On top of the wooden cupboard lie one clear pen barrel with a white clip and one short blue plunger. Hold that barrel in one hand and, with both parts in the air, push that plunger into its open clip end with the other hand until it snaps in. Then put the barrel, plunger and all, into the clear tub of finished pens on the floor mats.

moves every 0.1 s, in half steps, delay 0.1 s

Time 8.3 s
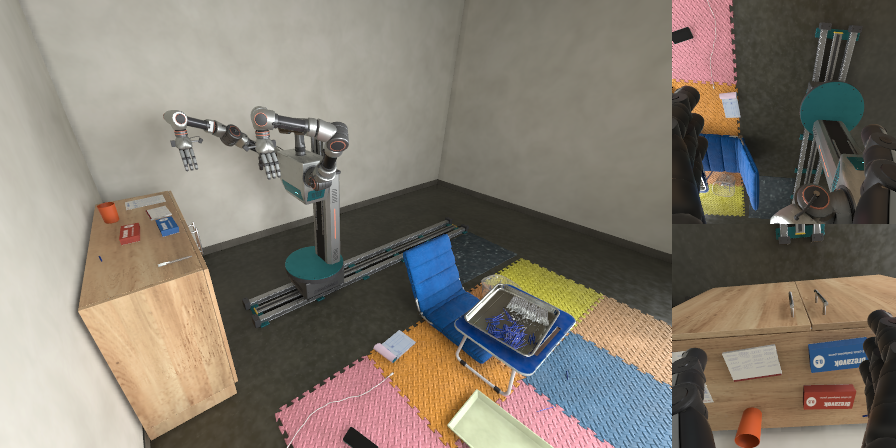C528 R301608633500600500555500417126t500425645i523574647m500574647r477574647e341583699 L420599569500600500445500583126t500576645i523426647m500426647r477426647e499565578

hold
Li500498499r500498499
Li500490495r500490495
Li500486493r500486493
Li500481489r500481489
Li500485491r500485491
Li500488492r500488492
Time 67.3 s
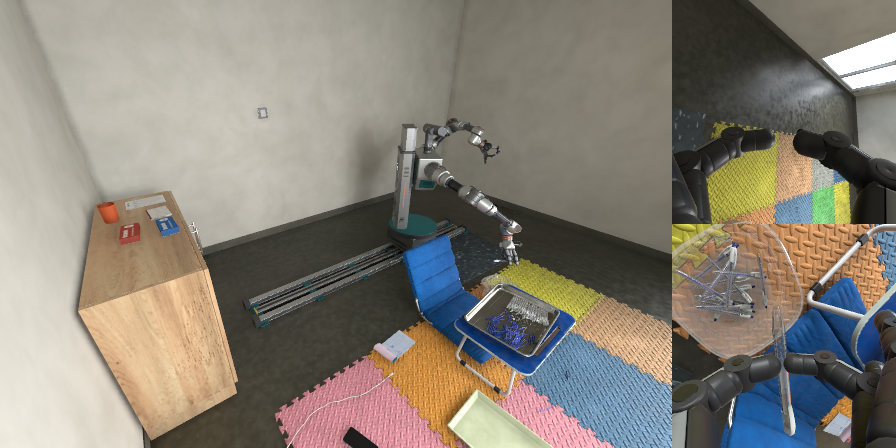C528 R789796661500591459500459409001t500489629i523578645m500507631r477578645e724692694 L828659843585551489536427442013t500516629i523398629m500486631r477397629e763615930

R500540500e500538500 L500538500e500538500
R500538500e500538500 L500536500e500538500
R500538500e500538500 L500538500e500538500
R500538500e500538500 L500538500e500538500
R500538500e500538500 L500538500e500538500
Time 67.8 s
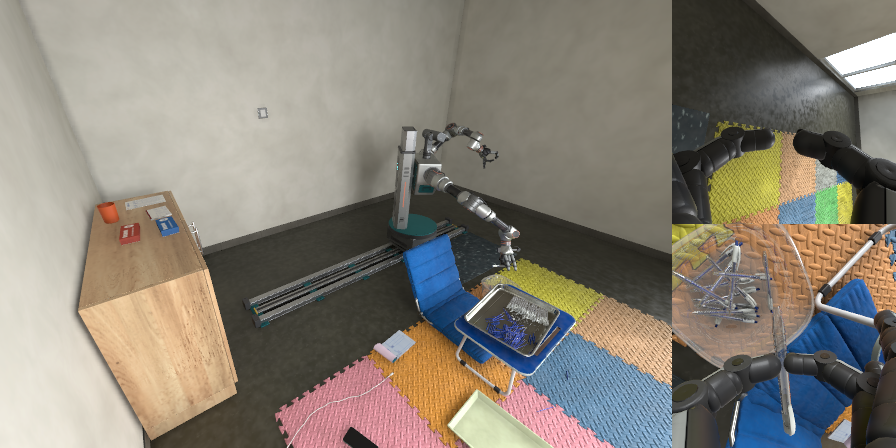C528 R789808661500591459500459409001t500489629i523578645m500507631r477578645e724703694 L828671843585551489536427442013t500516629i523398629m500486631r477397629e763626930

R500536500e500536500 L500536500e500538500
R500536500e500536500 L500538500e500538500
R500536500e499538499 L500538500e499538499
R500540500e500540500 L500540500e500540500
R500540500e500540500 L500538500e500540500
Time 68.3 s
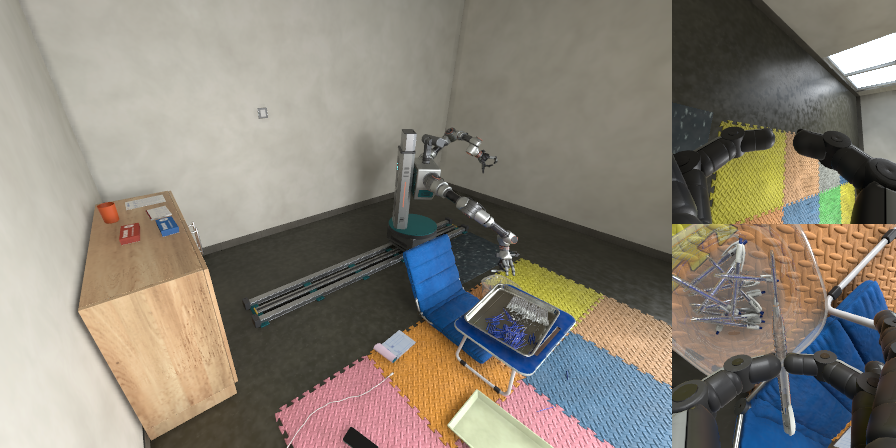C528 R789818661500591459500459409001t500489629i523578645m500507631r477578645e724713694 L828681843585551489536427442013t500516629i523398629m500486631r477397629e763636930

R500536500e499536499 L500534500e497538500
R500526500e496532496 L500526500e496536502
R500516500e496522496 L500518500e497524500
R500508500 Le500510500
hold
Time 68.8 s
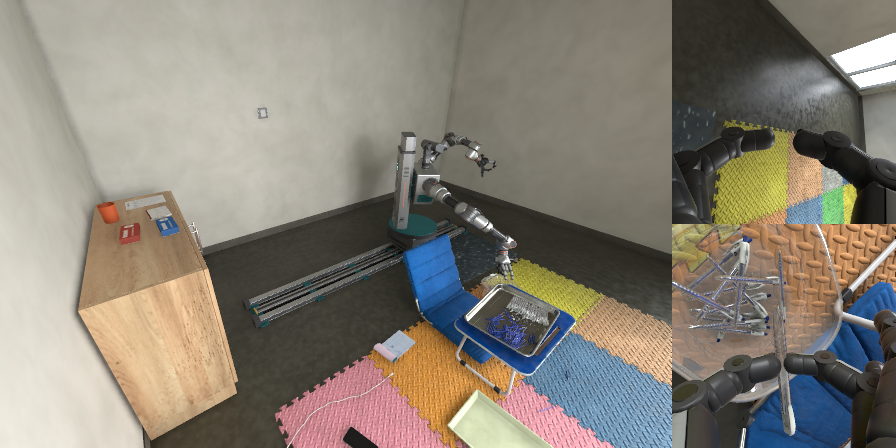C528 R788824661500591459500459409001t500489629i523578645m500507631r477578645e724720694 L828687843585551489536427442013t500516629i523398629m500486631r477397629e762644930

hold
hold
hold
R509516505t500510494m500481486
R519534509t500508495m500484488
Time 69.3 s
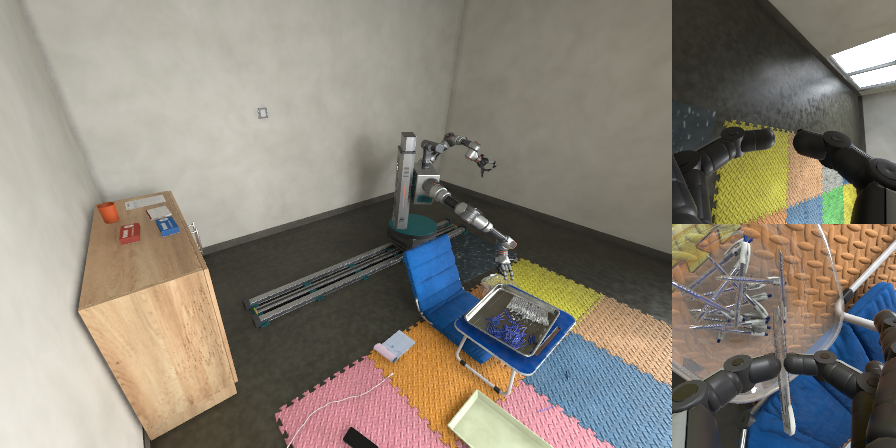C528 R789826662500591459500459409001t500489629i523578645m500507631r477578645e725721694 L828687843585551489536427442013t500516629i523398629m500486631r477397629e763644930

R526552513499500499500t500507496m500487490
R526566516t500506497m500488492
R518574510t500505497m500489492
R507576504t500504497m500490493
R503572500t500504498m500491494
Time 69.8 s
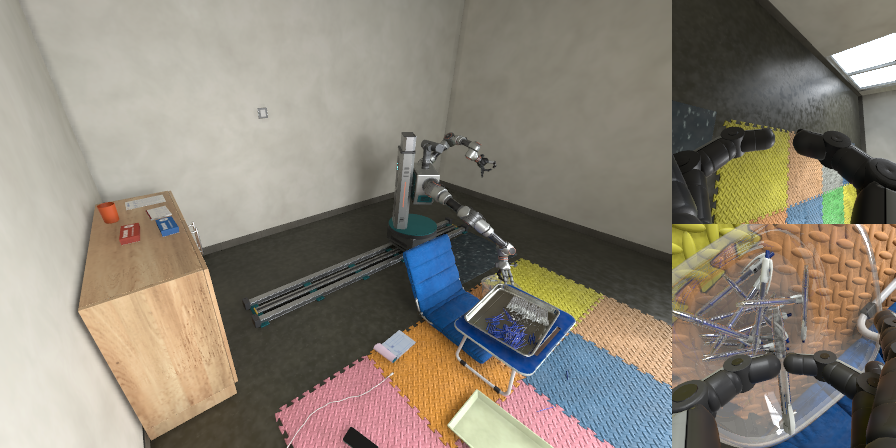C528 R794843664500591459499459409002t500488629i523578645m500507631r477578645e734735704 L828687843585551489536427442013t500516629i523398629m500486631r477397629e763644930

R500566500m500492494
R499554499t500504498
R500540500m500492495
R500528500
R500520500m500493495
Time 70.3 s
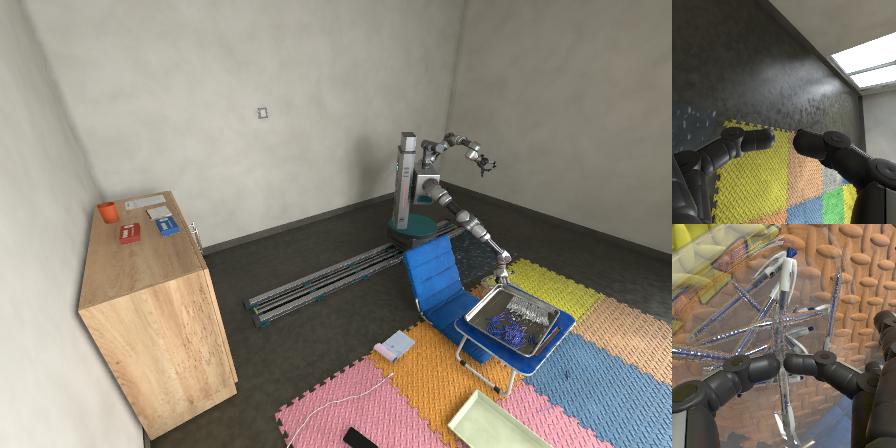C528 R794856664500591459500459409002t500488629i523578645m500507631r477578645e738748714 L828687843585551489536427442013t500516629i523398629m500486631r477397629e763644930

hold
Rt500503498
hold
hold
hold
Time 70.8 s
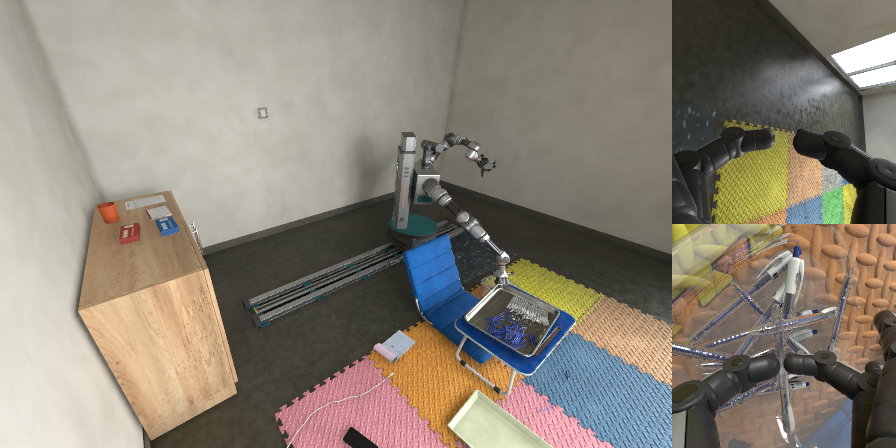C528 R794858664500591459499459409002t500488629i523578645m500507630r477578645e738750715 L828687843585551489536427442013t500516629i523398629m500486631r477397629e763644930

hold
hold
R499500499
hold
hold
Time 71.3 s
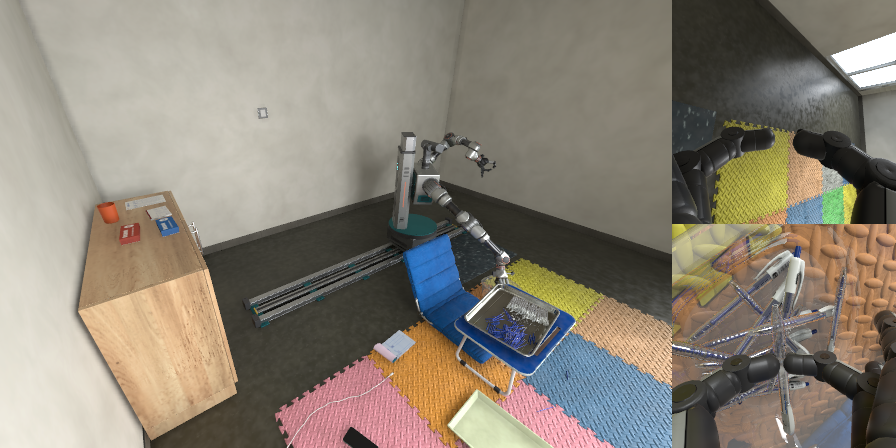C528 R794858664500591459500459409002t500488629i523578645m500507630r477578645e738750715 L828687843585551489536427442013t500516629i523398629m500486631r477397629e763644930

hold
Rt500502499m500497498
Rt500501500m500499500
Rt500499500m500501500
Rt500498500m500502500
Rt500497500m500503500
Rt500496500i500502499m500504500r500502499
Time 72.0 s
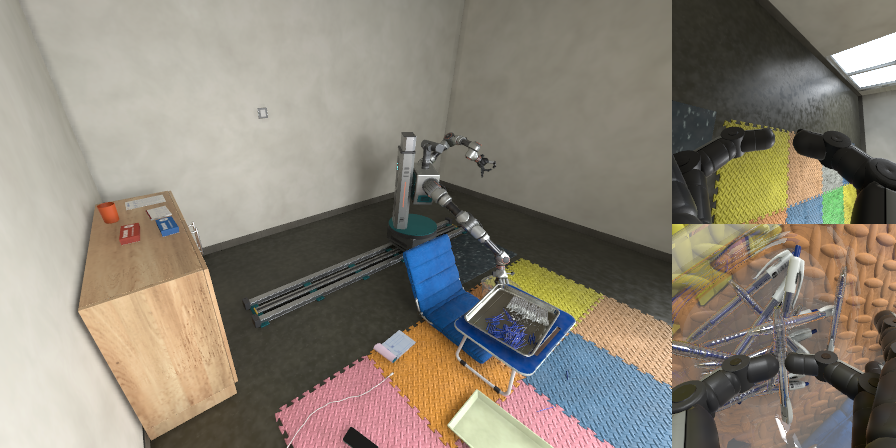C528 R794858664500591459500459409005t500486629i523578645m500509631r477578645e738750715 L828687843585551489536427442013t500516629i523398629m500486631r477397629e763644930

Rt500494500i500512493m500507500r500511494
Rt500496500i500515491m500506500r500514492
Ri500516490r500517490
Ri500514490
Rr500508495
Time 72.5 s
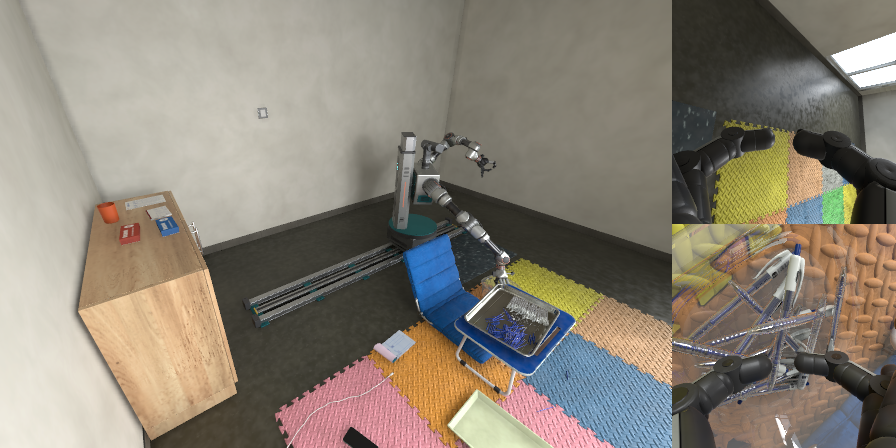C528 R794858664500591459500459409017t500482629i523594636m500516631r477594636e738750715 L828687843585551489536427442013t500516629i523398629m500486631r477397629e763644930

Ri500506495r500506495
R500498500r500504496
R500490500i500502498r500502498
R501472499r500502498
R501452499
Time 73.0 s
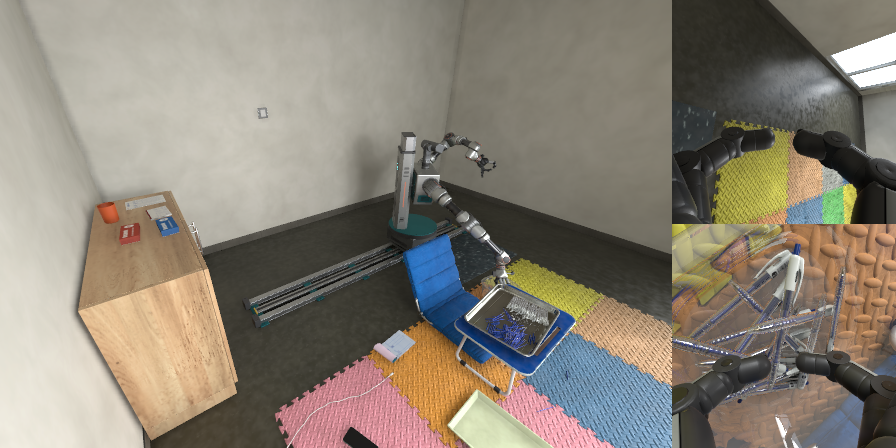C528 R794856664500591459500459409018t500481629i523602630m500516631r477599633e737746712 L828687843585551489536427442013t500516629i523398629m500486631r477397629e763644930

R500432500
R500412500r500503498
R500400500
R500396500r500504496
R500404500r500503497
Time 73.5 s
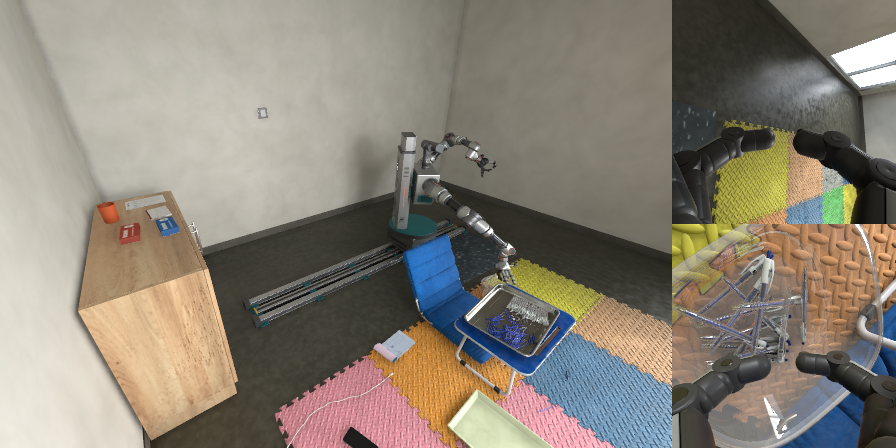C528 R794834664501591459500459409018t500481629i523602629m500516631r477600632e730726698 L828687843585551489536427442013t500516629i523398629m500486631r477397629e763644930

R500418500
R500440500
R500462500
R500480500
R500492500
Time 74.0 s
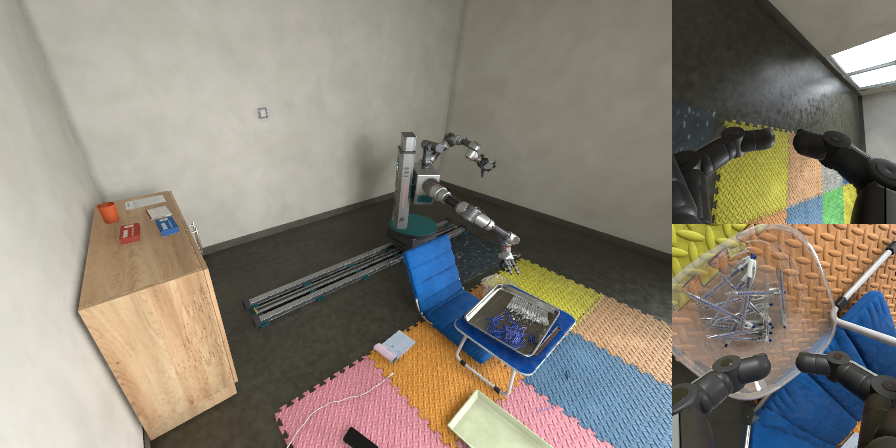C528 R794817664500591459500459409018t500481629i523602629m500516631r477602629e725718694 L828687843585551489536427442013t500516629i523398629m500486631r477397629e763644930

hold
hold
hold
hold
hold
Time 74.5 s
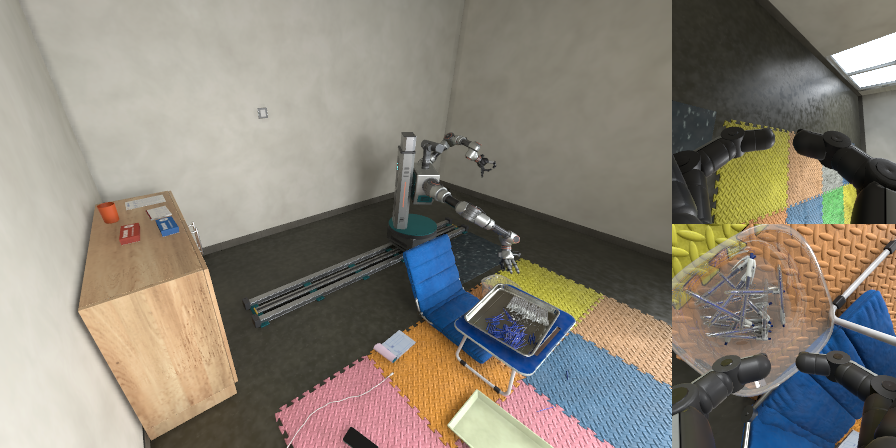C528 R794816664500591459500459409018t500481629i523602629m500516631r477602629e725717694 L828687843585551489536427442013t500516629i523398629m500486631r477397629e763644930

hold
hold
hold
hold
hold
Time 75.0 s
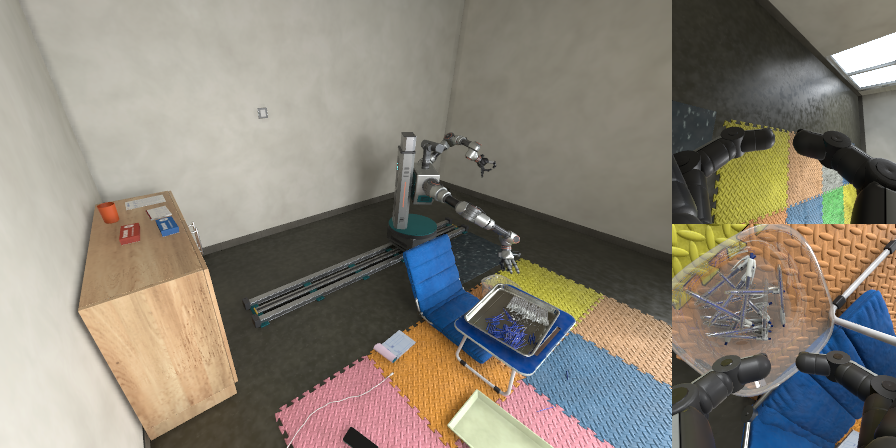C528 R794816664500591459500459409018t500481629i523602629m500516631r477602629e725717694 L828687843585551489536427442013t500516629i523398629m500486631r477397629e763644930

done
